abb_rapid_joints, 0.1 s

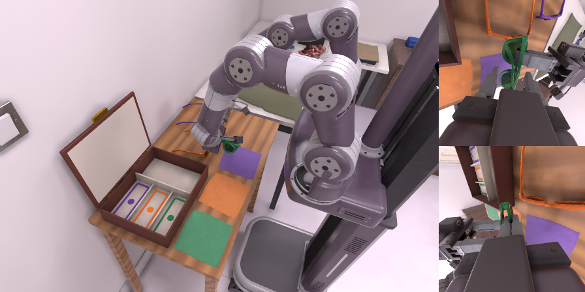R joints 3 22 79 53 66 54 -64, 424 -41 112, 1 75 -67, 11 -66 -74, 6. L joints -8 21 57 86 80 41 -66, 389 -6 132, 1 -66 -75, 0 -75 66, 55. Torso joints 741. Base. Camera 160 667 813, 23 -67 -70, -93 -37 5
T_ROB_R: MoveAbsJ [2.9,21.8,78.8,52.7,66.4,54.5,-63.6], vmax, fine, tool0;
T_ROB_R: g_MoveTo 6.4;
T_ROB_L: MoveAbsJ [-8.4,21.1,56.9,85.6,80.4,41.1,-65.9], vmax, fine, tool0;
T_ROB_L: g_MoveTo 55.4;
Set_torso [740.7];
Set_base [0.0,0.0,0.0];

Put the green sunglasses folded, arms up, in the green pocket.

T_ROB_R: g_MoveTo 4.3;
T_ROB_L: MoveAbsJ [-9.3,22.0,57.2,84.6,81.3,40.8,-66.2], vmax, fine, tool0;
Set_base [-0.1,0.0,0.0];
